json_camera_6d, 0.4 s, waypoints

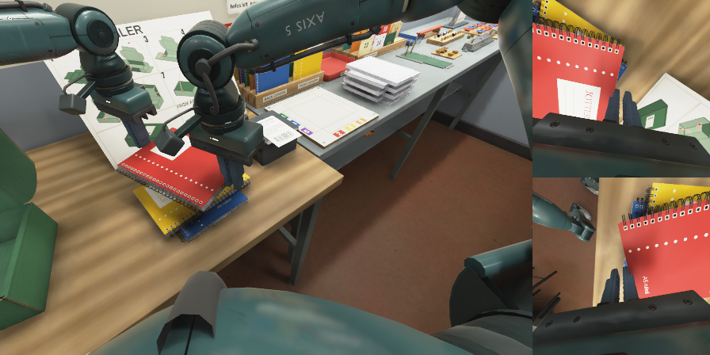R -59 5 407, 3 71 71, -88 -32 36, 8. L -268 -76 483, -1 69 73, -88 -35 32, 8. Base. Head -14 46. Camera 396, 0 -69 -72
{"right": {"position": [-0.059, 0.005, 0.407], "rotation": [-0.477, 0.633, -0.610, -0.878, -0.318, 0.357], "gripper": 0.008}, "left": {"position": [-0.268, -0.076, 0.483], "rotation": [-0.472, 0.638, -0.609, -0.882, -0.347, 0.320], "gripper": 0.008}, "base": [0.000, 0.000, 0.000], "head": [-0.245, 0.806]}

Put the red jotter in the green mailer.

{"right": {"position": [-0.050, -0.009, 0.414], "rotation": [-0.188, 0.706, -0.683, -0.982, -0.130, 0.135], "gripper": 0.015}, "left": {"position": [-0.275, -0.037, 0.442], "rotation": [-0.188, 0.708, -0.681, -0.982, -0.130, 0.135], "gripper": 0.016}, "base": [0.000, -0.001, -0.001], "head": [-0.243, 0.803]}
